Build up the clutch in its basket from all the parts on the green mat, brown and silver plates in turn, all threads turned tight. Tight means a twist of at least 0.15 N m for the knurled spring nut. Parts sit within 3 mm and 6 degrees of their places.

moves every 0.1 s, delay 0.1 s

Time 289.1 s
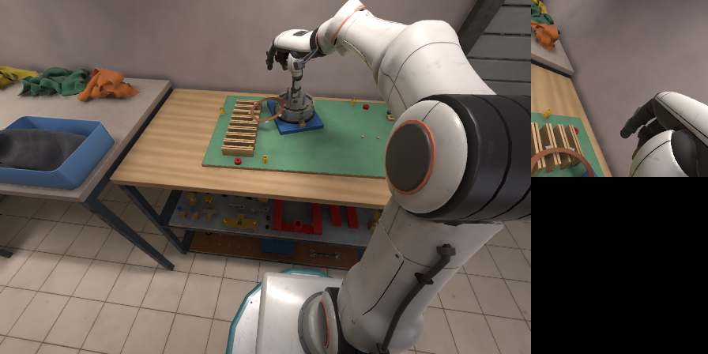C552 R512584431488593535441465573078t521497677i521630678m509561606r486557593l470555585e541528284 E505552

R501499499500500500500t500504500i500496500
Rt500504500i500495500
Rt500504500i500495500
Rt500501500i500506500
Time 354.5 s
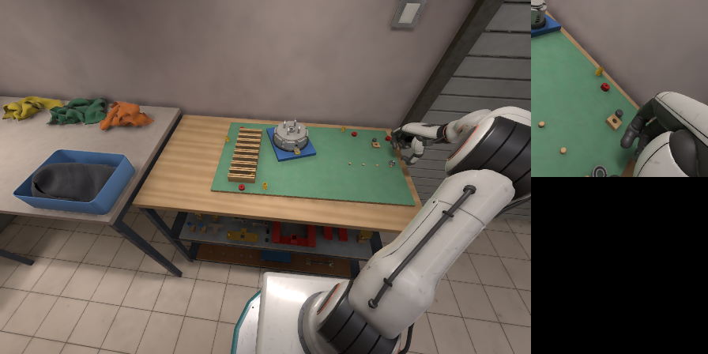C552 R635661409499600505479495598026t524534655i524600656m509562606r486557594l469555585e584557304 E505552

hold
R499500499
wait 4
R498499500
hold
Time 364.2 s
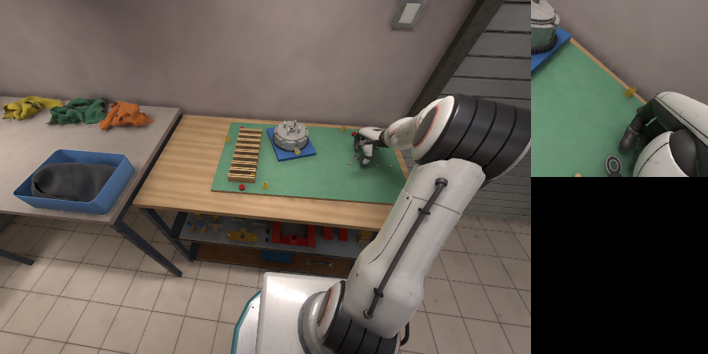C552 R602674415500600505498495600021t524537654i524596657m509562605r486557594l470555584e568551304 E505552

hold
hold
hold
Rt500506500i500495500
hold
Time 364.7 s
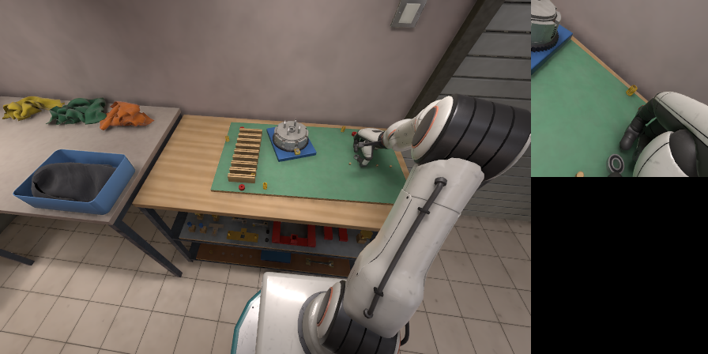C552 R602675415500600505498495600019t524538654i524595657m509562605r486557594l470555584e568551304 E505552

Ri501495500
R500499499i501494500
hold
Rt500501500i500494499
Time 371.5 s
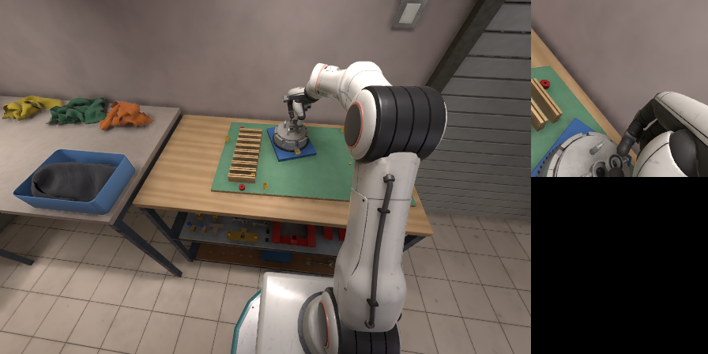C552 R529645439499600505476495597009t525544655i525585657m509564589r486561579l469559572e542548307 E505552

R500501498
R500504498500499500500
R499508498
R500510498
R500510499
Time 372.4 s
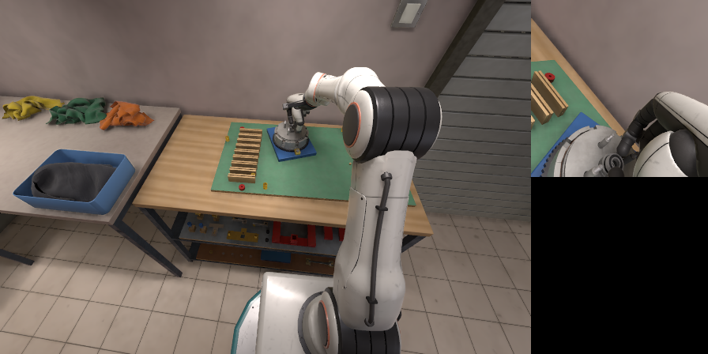C552 R529652439499600505475495597009t525544655i525585657m509564589r486561579l469559572e542550309 E505552

R501500499t500508497m500500499
hold
hold
R500499499t500506498i501495498
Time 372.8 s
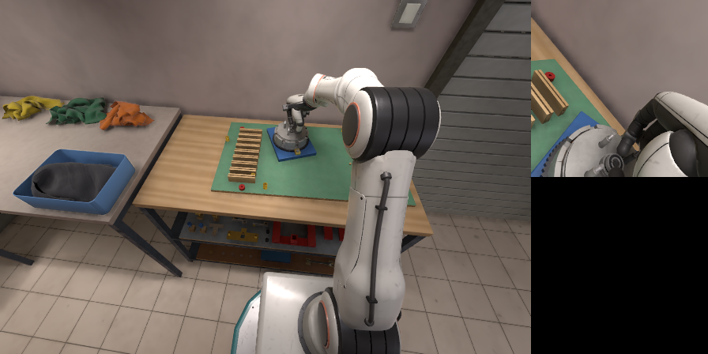C552 R529652439499600505475495597009t524544655i525585657m509564589r486561579l469559572e543550309 E505552

Rt500502499i500498499
Rt500499500i500501500
Rt500498500i500502500
Rt500497500i500503500
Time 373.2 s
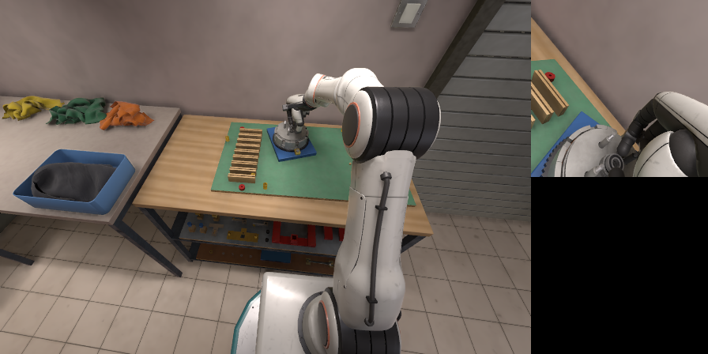C552 R529652439499600505475495597010t524544655i525585657m509564589r486561579l469559572e542550309 E505552

Rt500497500
Rt500496500i499506500m500499506r500498503l500499502
Rt500499500m500499508r500495505l501497508
Rm500499508r500498509l501498505
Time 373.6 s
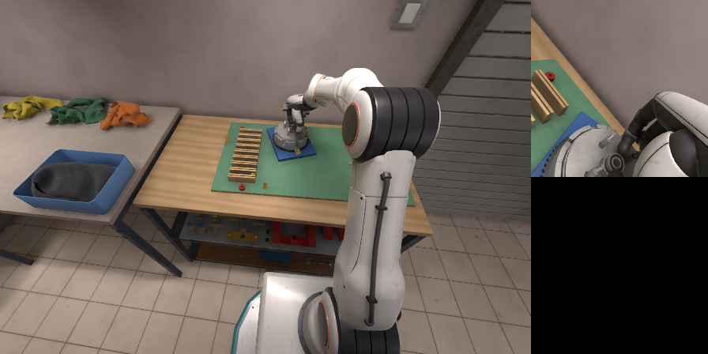C552 R529652439499600505475495597016t524539655i525591657m509563592r486559581l469558574e542550309 E505552

Rm500500508r500499506l502497505
Rm499499508l501498504
Rr500500503
R501498499m500500503r500500503l500500503
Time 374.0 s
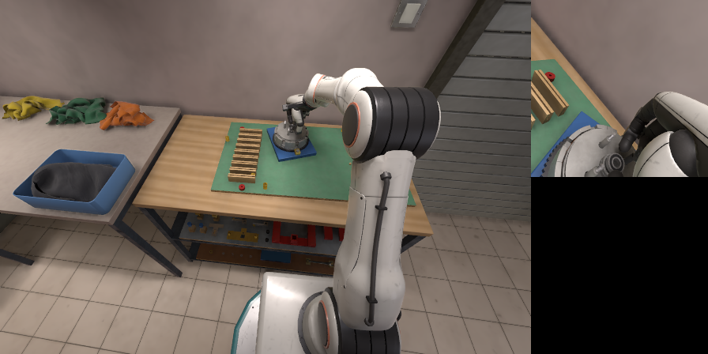C552 R529653439499600505475495597016t524540655i524593657m509562603r486557589l470555581e542550309 E505552

R501495499r500500503
R500492499m500500501r500500503l500501502
R500492499
R500494499
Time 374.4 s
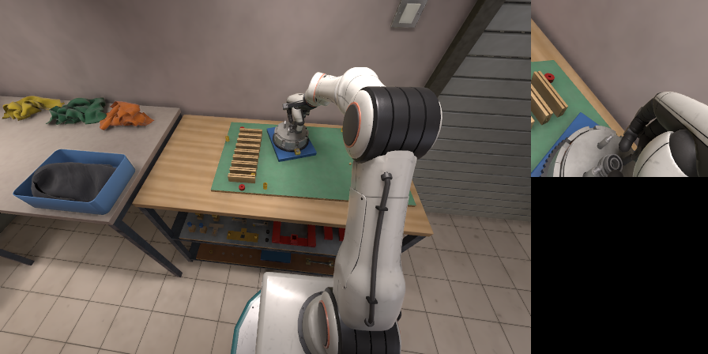C552 R529651439499600505475495597016t524540655i524593657m509562605r486557592l470555583e542549308 E505552

R501496499
hold
hold
hold
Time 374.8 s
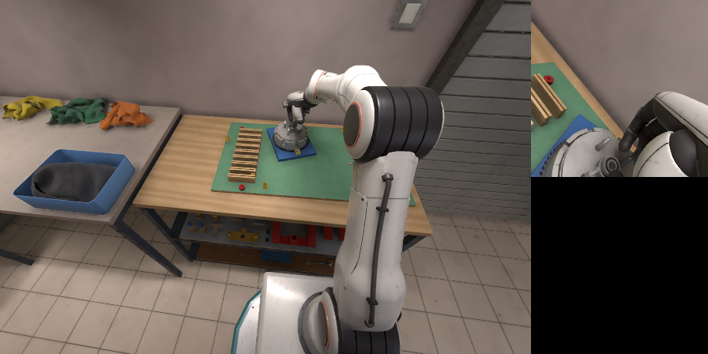C552 R529649439499600505475495597016t524540655i524593657m509562605r486557594l469555584e542549308 E505552

R500500499499500500500t500505500i500494500
R500500499498500500500
R500500499498500500500i501494499
Rt500502499i501494499
Ri501494500
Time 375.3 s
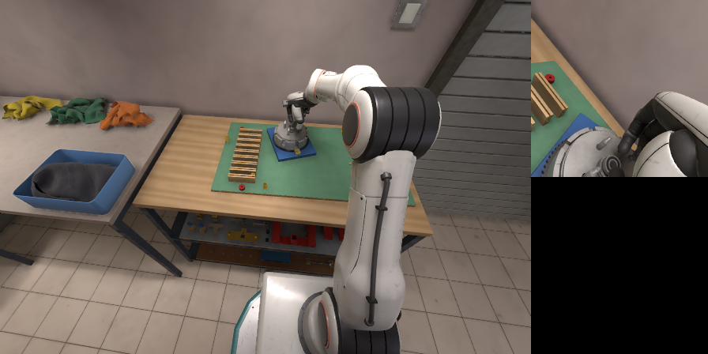C552 R529650439499600503475497597009t524545655i525588657m509561605r486557594l469555584e542550309 E505552

Rt500502500i500495500
R500499499t500503500i500495500
Rt500504500i500494499
Rt500504500i501494500
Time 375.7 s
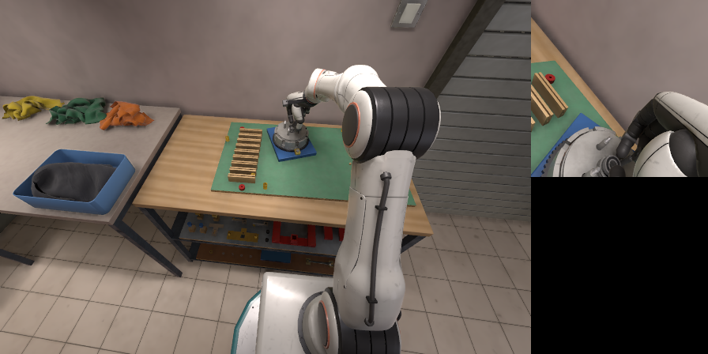C552 R528650439499600503475497597002t524548655i526581657m509561605r486557594l469555584e542550309 E505552

Rt500504500i500495500
Rt500504500i500496500
Rt500504500
Rt500504500i501498499
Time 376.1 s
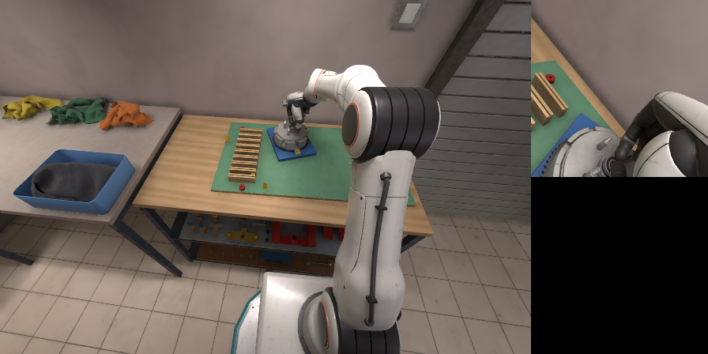C552 R528650439499600503475497597000t524553655i526576657m509561605r486557594l469555584e542550309 E505552

Rt500505500
Rt500505500m499501501
R500500499t500501499i500498499
R500502499t501501499i501496499m500500498r500500498l501500498
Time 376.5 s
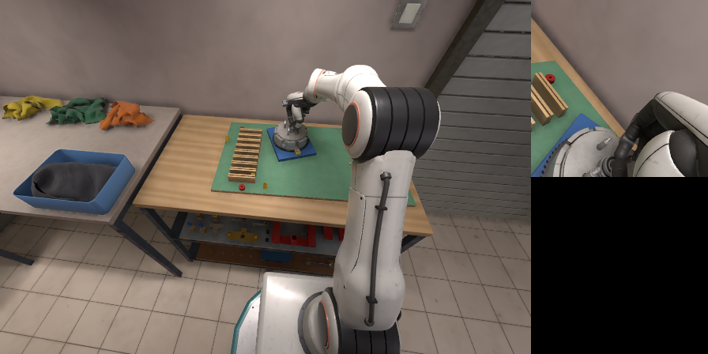C552 R528650439499600503475497597000t524557655i527575657m508562605r486557594l469555584e542550309 E505552

R501504499m500500495r500500496l501501496
R501504499r500500496
R501504499t500502499m500500496r500501496l500501497
R500504499m501500496r500501497l500501498
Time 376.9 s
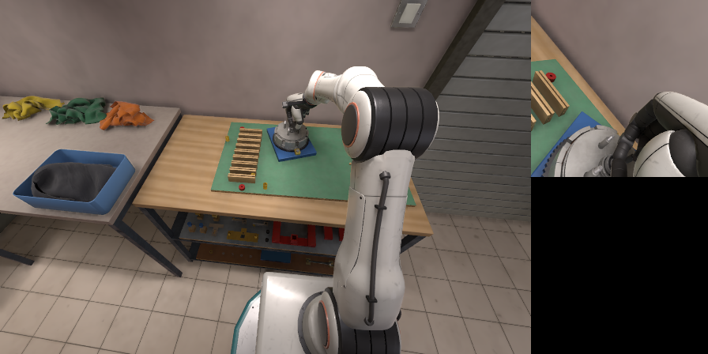C552 R528652439499600503475497597000t525556655i528573657m508562601r486557589l470556580e542550310 E505552

R500505499r500501497l500500498
R501506499i500499499
R501508499t500504498i500498499
R501510498t501509497i500493497m500500499
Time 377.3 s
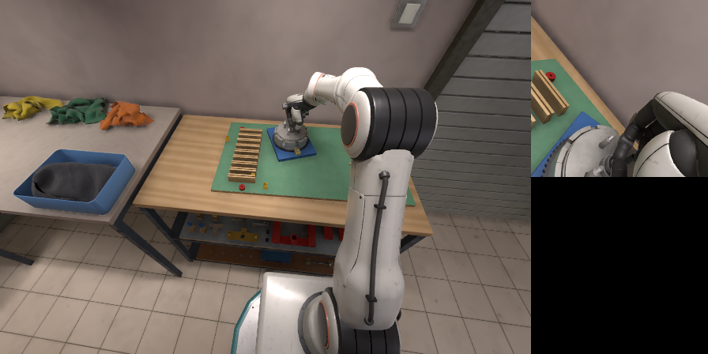C552 R528650442499600504475496597000t524556654i528573656m509562597r486558586l470557578e543548313 E505552

R500511498t502512495i501491495m500501497r499501497l500501497
R501513498i501491496m500500496r499501496l501501497
R501514498m500500496r500501496l501501497
R501514497498500499500m500501496r500501497l500501497
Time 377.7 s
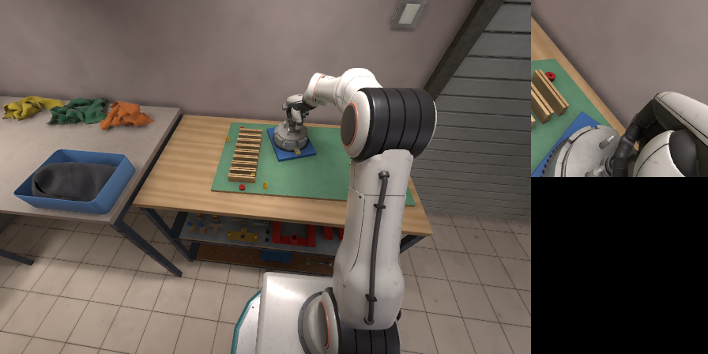C552 R528650442499600504475496597000t524557653i527572654m509562594r486559583l469558575e543548313 E505552

R501514497m500501497
Rm500501498r499502498l500501498
hold
Rm500501499
Rr500501499
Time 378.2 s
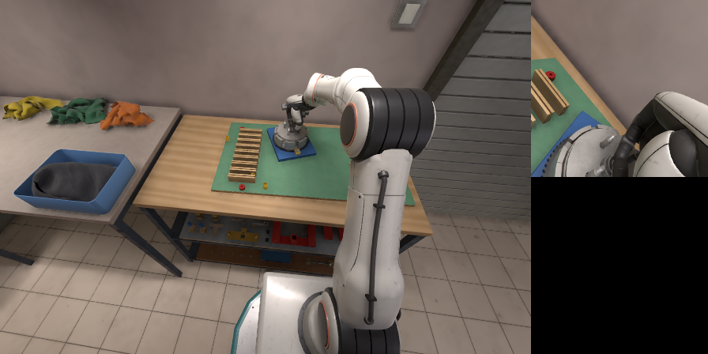C552 R528650442500600504475496597000t524557653i527572654m509564589r486561579l469559572e542548313 E505552

R501514498
R501515498
R501516498
R501517498
R501518497
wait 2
R501516498t502508497i501494498m500499501r500500501l500500501
R501512498t501499500i499505501m500498506r500499502l501500504
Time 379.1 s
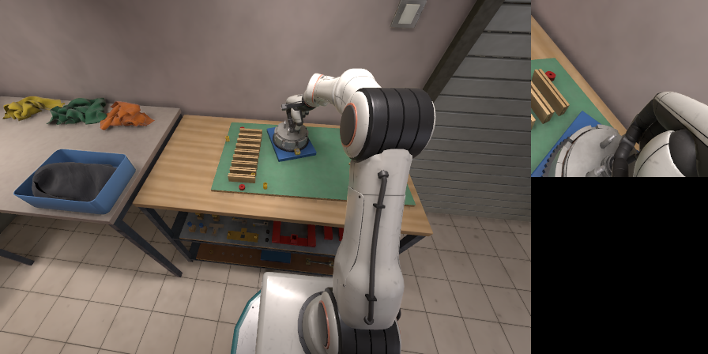C552 R528650442500600504475496597000t524557653i527572654m509564589r486561579l469559572e542548313 E505552

R501506498t500487503i497517502m500498512r500498507l501497509
R501498498t500483505i497520503m499499513r500497508l501497510
R501486498t500483505i498518503
R501479498t500488503i499508501r500500503l501499504
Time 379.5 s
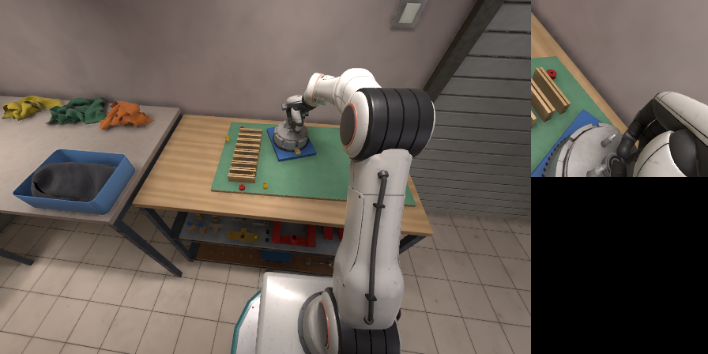C552 R528653439500600502475498597011t524544656i525590656m509562603r486558588l469556582e542550310 E505552

R501478499t500498499i500502501m500500502r500500503
R500482499t500502498i500499500r500500503
R500488499r500500503
R500491499r500499502
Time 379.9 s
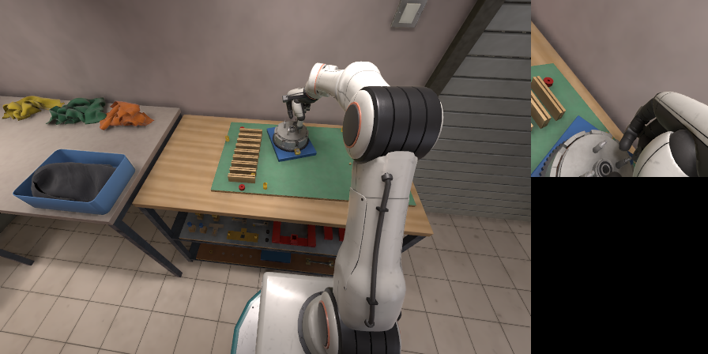C552 R528645439500600503475498597017t524539655i525594657m509562605r486558592l470555585e542549308 E505552

Rr500499502
hold
hold
hold
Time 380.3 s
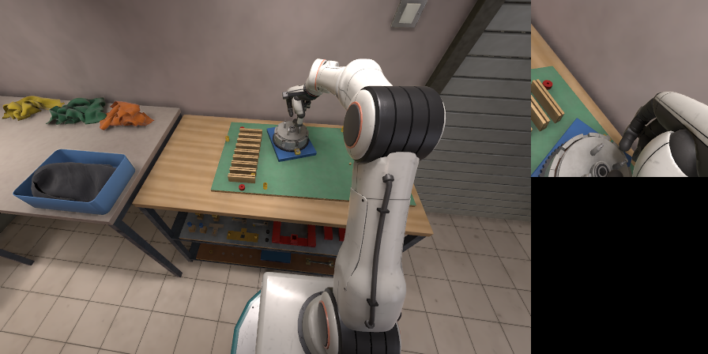C552 R528643439500600502475498597016t525540655i525594657m509562605r486557594l470555585e542548307 E505552

R506498499500502500500
R513498499500505500500
R523497499500511500500
R531497499500516500500
R540497499501519500500
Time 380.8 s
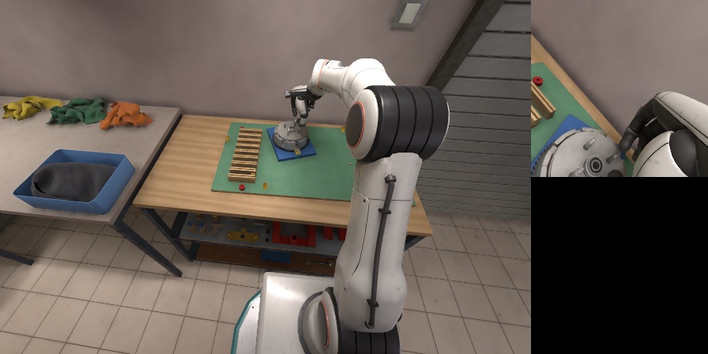C552 R534643439500600502484498599016t525540655i525594657m509562605r486557594l470555585e543548306 E505552

R546499498501522500500
R549499498500524499500
R549499499500525499500
R550499499500525499500
